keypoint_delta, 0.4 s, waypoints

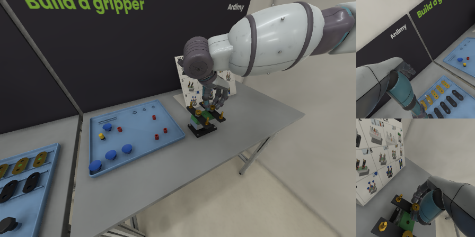R 155 315 440, 3 100 1, 88 -4 47, 22, tips 20 36 153, 33 78 154, 9 78 154. L -618 84 112, 0 100 0, 26 0 -97, 119, tips 21 14 152, 30 -130 154, 6 -130 154. Base. Head -15 42. Camera 441, 0 67 75, 100 0 0

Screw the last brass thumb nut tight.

R505500494515500480470499534t500497500i500503500m500504500 L501499499499500500499500500 B500500500 E501500
